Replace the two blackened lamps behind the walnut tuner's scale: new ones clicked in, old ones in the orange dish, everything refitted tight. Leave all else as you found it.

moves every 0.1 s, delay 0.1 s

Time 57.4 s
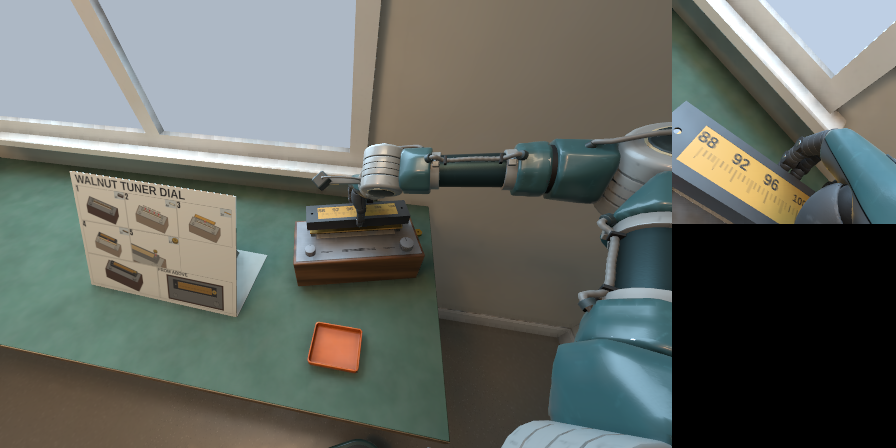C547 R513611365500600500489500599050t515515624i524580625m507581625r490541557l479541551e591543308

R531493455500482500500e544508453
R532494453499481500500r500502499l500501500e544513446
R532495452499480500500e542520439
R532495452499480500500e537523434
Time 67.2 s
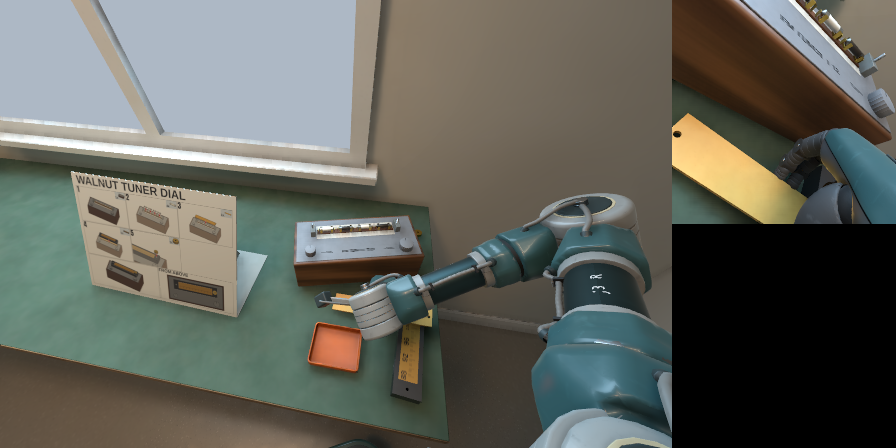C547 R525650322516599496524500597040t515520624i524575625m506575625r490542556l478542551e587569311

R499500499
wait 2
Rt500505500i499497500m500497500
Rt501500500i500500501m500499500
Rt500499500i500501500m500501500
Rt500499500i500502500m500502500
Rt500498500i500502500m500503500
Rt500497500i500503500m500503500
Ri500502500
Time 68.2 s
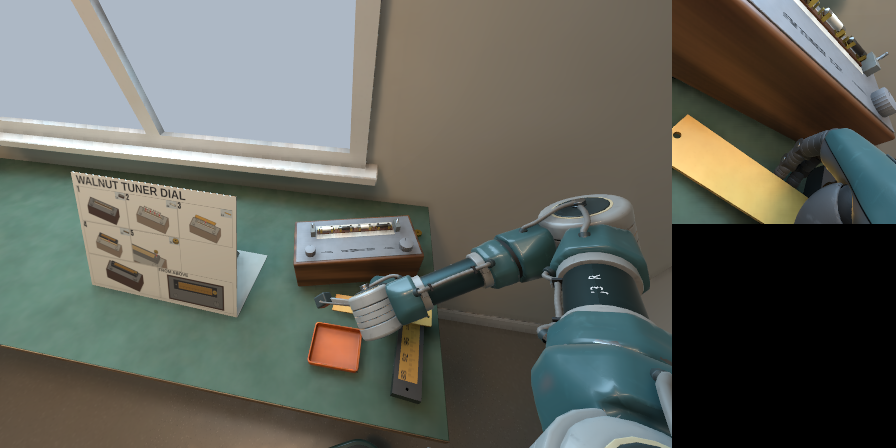C547 R525651322516599496524500597045t515517624i523577625m506578625r490542556l478542551e586570311

Rt500497500r500500503l500498504
Ri500501500m500501500r500499504l500499503
Rr500498508l501498506
R499496499l501499503
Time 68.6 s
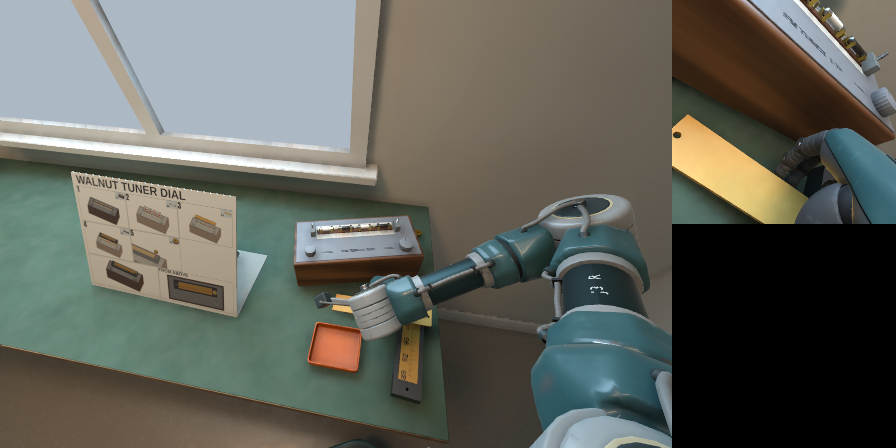C547 R525651322516599496524500597050t515514624i524579625m506579625r490541559l478541554e586570311

R499491498l500500503
R500487497501501503500r500500502l500500502
R501487494502501508500r500500502
R502489492503500511500
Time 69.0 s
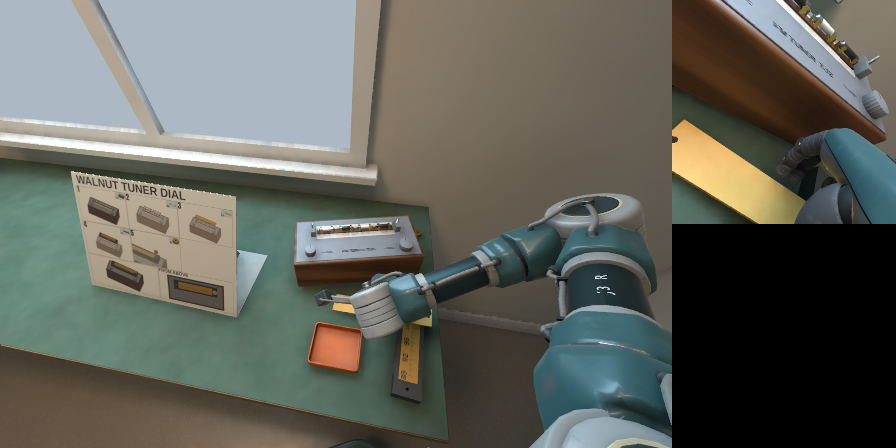C547 R525647322514599497525500597050t515514624i524579625m506580625r490540565l478540558e588569310

R503492491503500511500l500500501
R502496493502500508500
R500498496501500504500
hold
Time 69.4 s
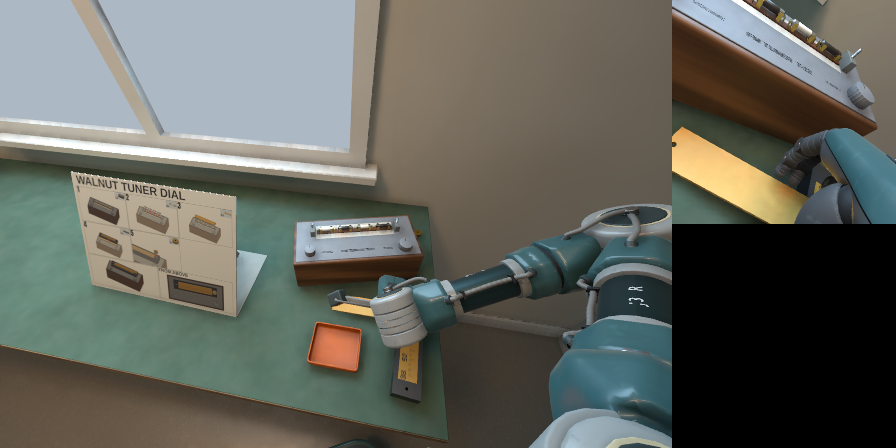C547 R526645319500600500525500597051t515514624i524579625m506580625r490540566l478540559e596567304

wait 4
R500500499
hold
hold
R500500499
hold
hold
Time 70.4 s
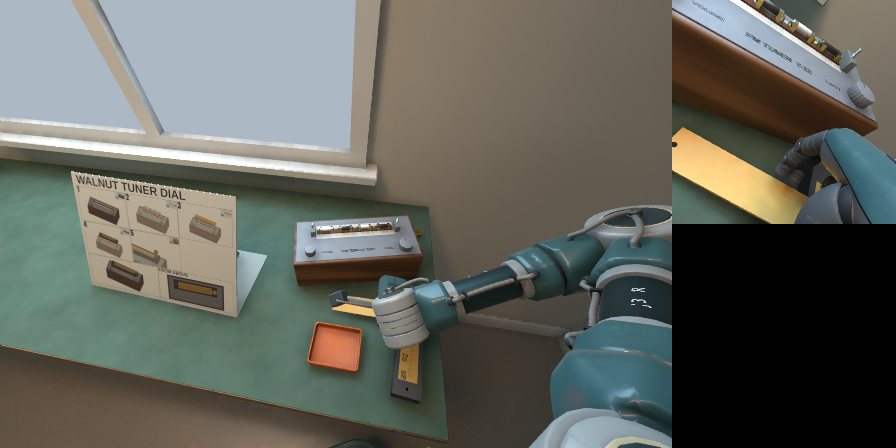C547 R526645319500600500525500597051t515514624i524579625m506580625r490540566l478540559e597567303

hold
Rt500497501i499504501m500496498
Rt500489501i497513501m499479488
Rt500481500i494521500m499467469
Rt500479498i494520497m500471460
Rt500484498i495512497m501485467
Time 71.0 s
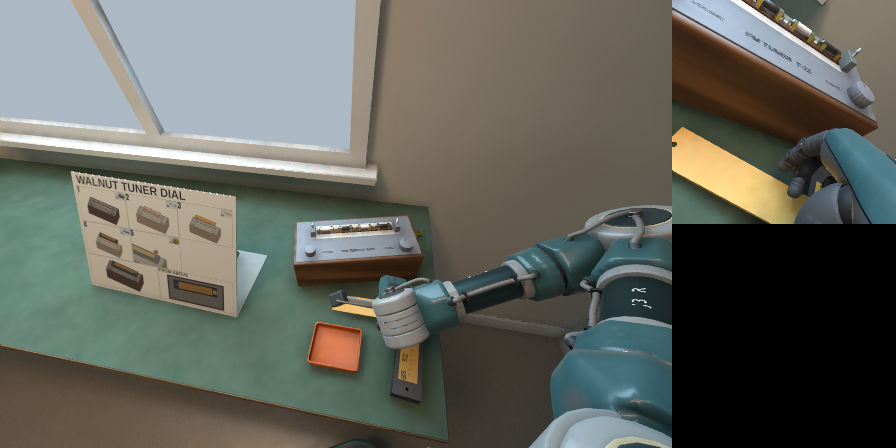C547 R526645319500600500525500597057t515504625i520593627m505558611r490540566l478540559e597567303

hold
Rm501498493
Rm500500495
Rm500501496
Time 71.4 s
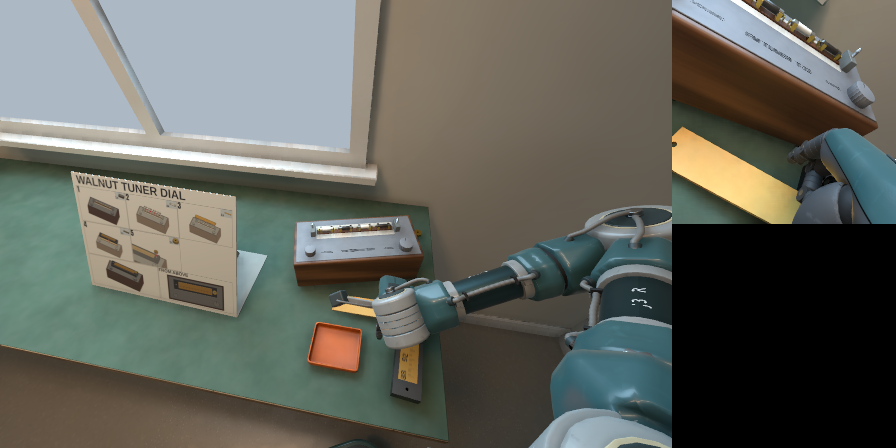C547 R526645319500600500525500597070t515488623i516603625m506542578r490540566l478540559e597567303

hold
hold
hold
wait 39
R492495499t500505501i499499500
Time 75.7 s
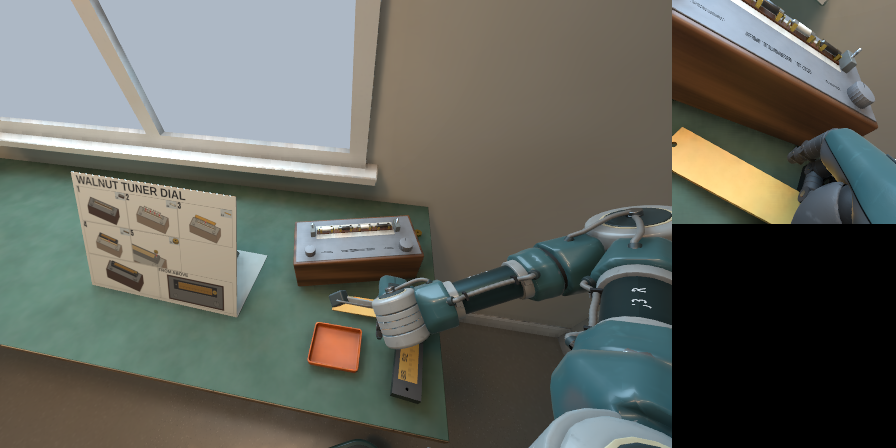C547 R526645319500600500525500597071t515488623i516604624m506543574r490540566l478540559e597567303

R484490498t500510502i499493501e487497513
R474482498t500515502i500489501
R468477499500499500500i500491500
R469474501500498500500t500507500i500495498
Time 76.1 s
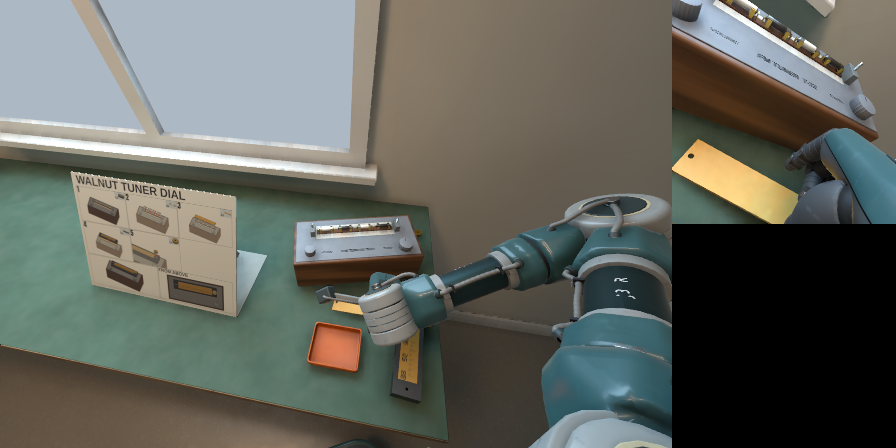C547 R519640319500600500525500597054t515499625i515593627m506543574r490540566l478540559e591566307

R477473504500497500500i500493490
R494472511500495500500t500499497i500490484
R508470517500492500500t500504493i501490484e527475484
R518469521500490500500t501510486i502491491e538473473
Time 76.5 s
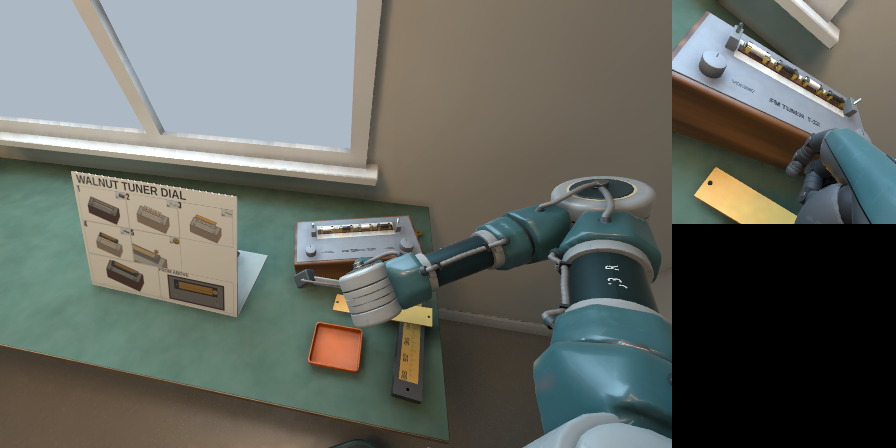C547 R513629322500600500519500598043t515504624i515580613m506543574r490540566l478540559e586563312

R520468522501490500500t501511484i502490497
R520468523501490500500t500510488i501490499
R520469524500490500500t500510494i500495499
R520470524500490500500t501510498i500495500
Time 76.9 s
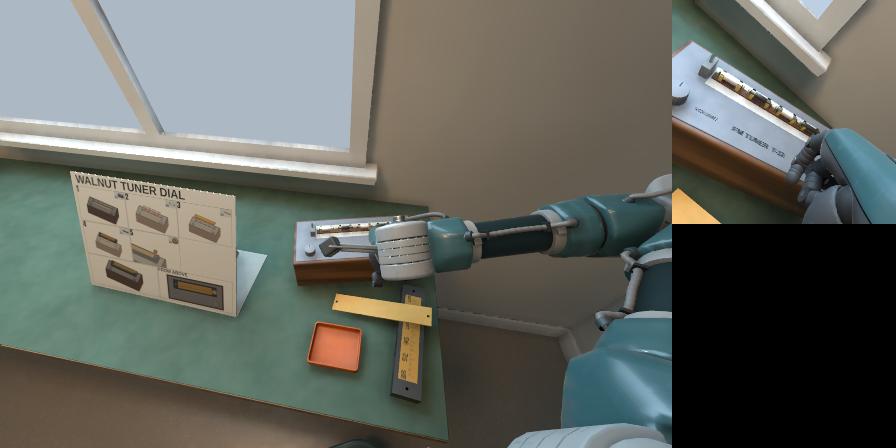C547 R521616332500600500505500600023t516518607i517569608m506543574r490540566l478540559e599554301

R517472523500491500500t501506500i500499500
R506482524500493500500t500500499i501496498m500500499r500500499l501500500
R494495527500495500500t500498500i500498500m500501500r500501500l501499501e496495506
R482507529t500502500m500500501r500501500e484496521
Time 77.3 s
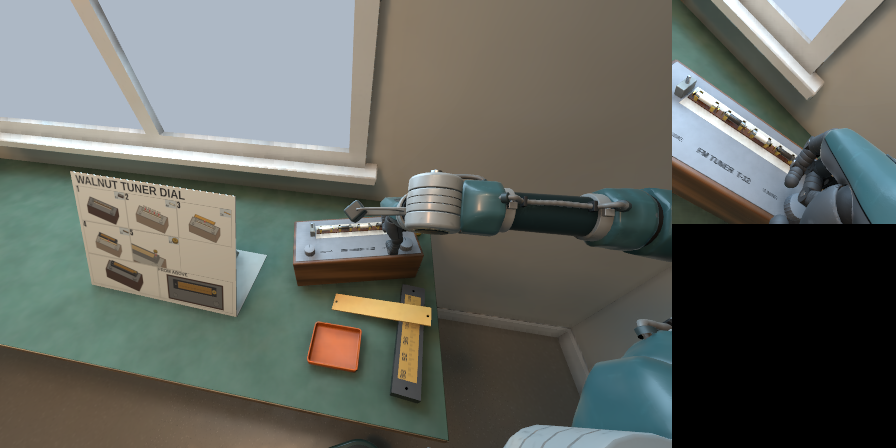C547 R525607342500600500494500600015t517524606i518565607m506543574r490540566l479540559e607551292

R476514529m500500501r500500501e478499527
R473517529t501504500e475503529
R473517529501500500500t501503499i501496499m500500499r500500499l500500499e472505528
R472516529t501508497i502491496m500500497r500500497l500500498e473503526
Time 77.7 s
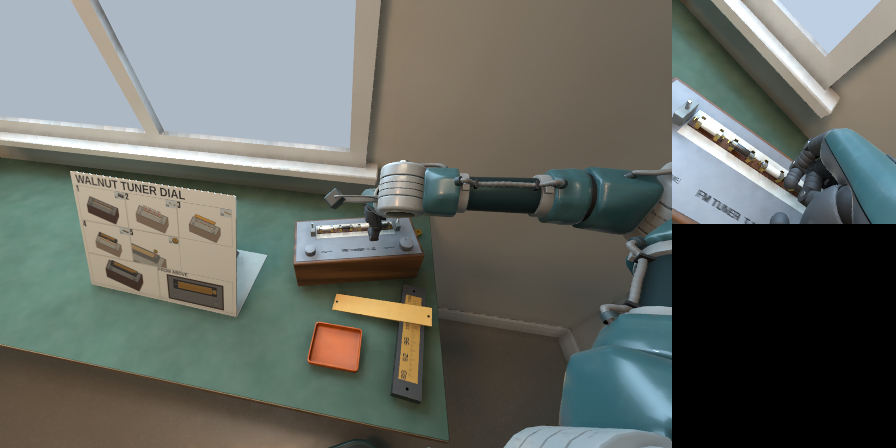C547 R517613354500600499492501600012t517527606i517565608m506543574r490540567l479539560e598550302

R473517528501499500500t500500499i500499500m500501500r500500499l500501500
R478512523t500500501i499503501m500500501r500500501l500500501
R484509516l500500501
R492504508
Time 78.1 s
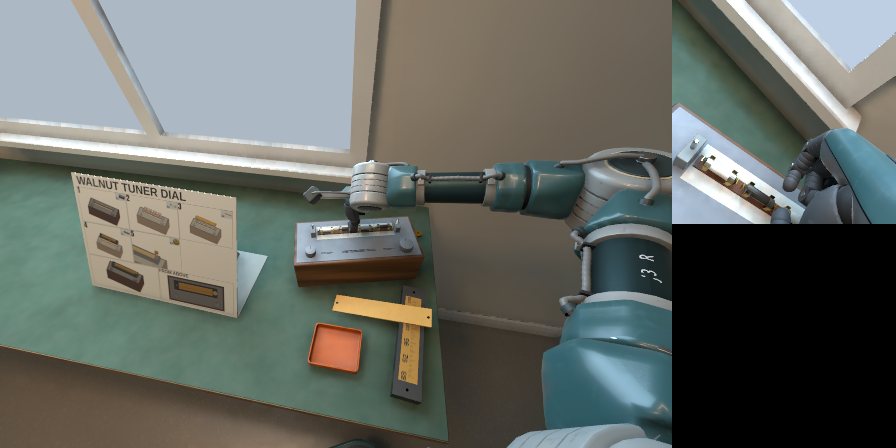C547 R507620365500600500491500600008t518530606i518563607m506544574r490540566l479539560e587553312

hold
hold
hold
hold
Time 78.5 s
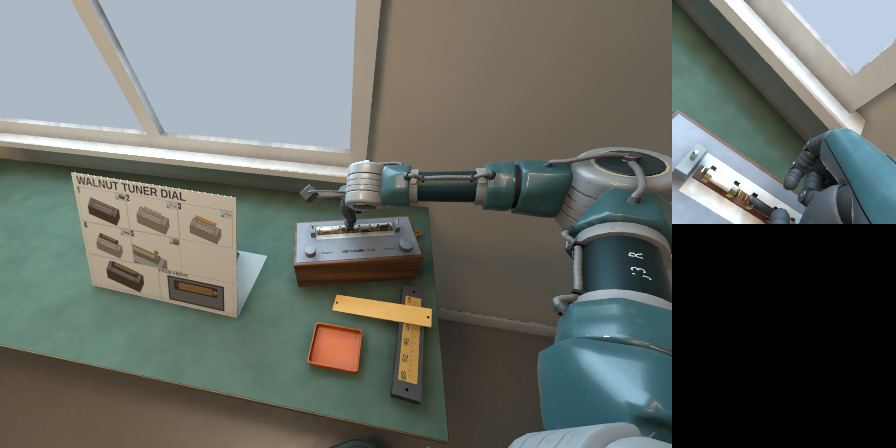C547 R506621367500600500491500600009t518530606i518564607m506543574r490540566l479539560e585553313

R499507498
R499514499
R499519499
R499517499t500503500i500498500
R499514498t500505500i501495500
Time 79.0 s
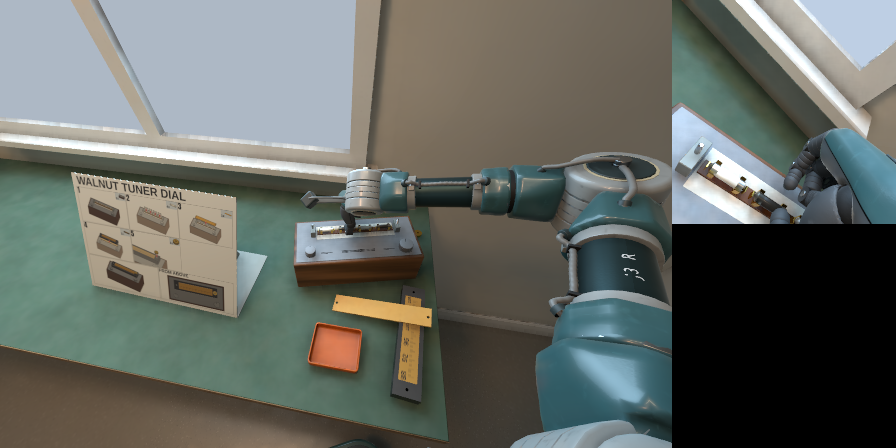C547 R506626367500600500491500600009t518530606i518564607m506543574r490540566l479539560e584556314

R499508499
R499504499i501495500
Ri500495500
Rt500501500i500495500
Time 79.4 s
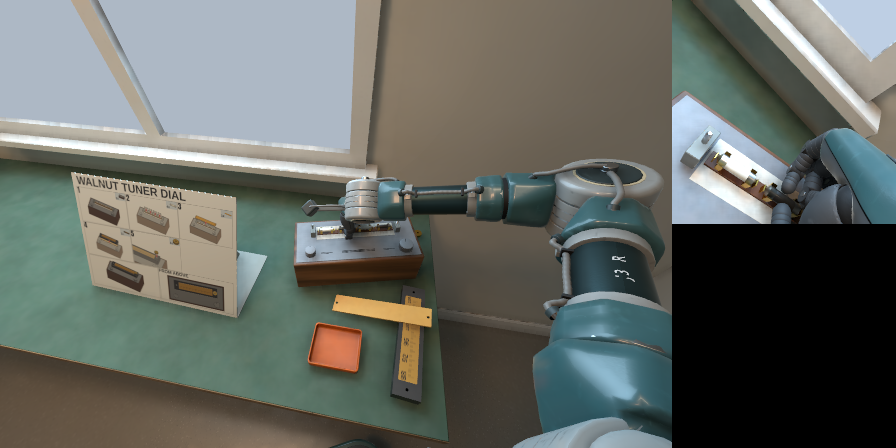C547 R506630366500600500491500600002t518535606i519559608m506543574r490540566l479539560e584558314

Rt500498500i499500500
Rt500505497i501495497m500500499r500500499l500500499
R500498498t502512493i503489492m500500497r500500497l501500497
R500496498t502516490i503484489
R499492497t502514491m500500497r500500497l501501497
